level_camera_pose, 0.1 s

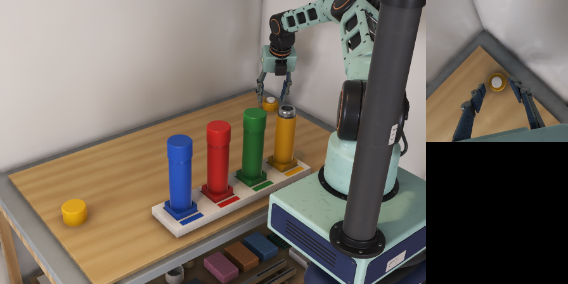R 198 801 1616, -4 95 31, 99 0 11, 64. Base. Camera 864, 1 52 86, 100 -1 0
R550700654496595531599500511064 B500500500

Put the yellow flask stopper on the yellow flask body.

R549704655496595531599500512064
